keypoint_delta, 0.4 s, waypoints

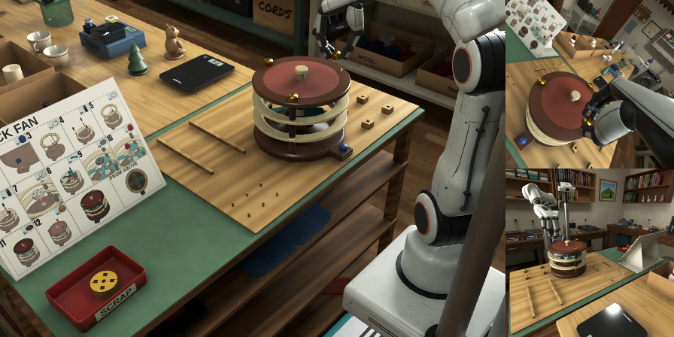R 200 624 1267, -1 100 2, -91 -2 41, 17, tips 22 48 176, 34 86 178, 9 87 177, -14 61 80, -31 60 72. Base. Camera 883, -2 62 78, 100 3 0

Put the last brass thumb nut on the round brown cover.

R521511520489500506515501493t501508498i499495499m500496499r499501500l501500500 B500500500
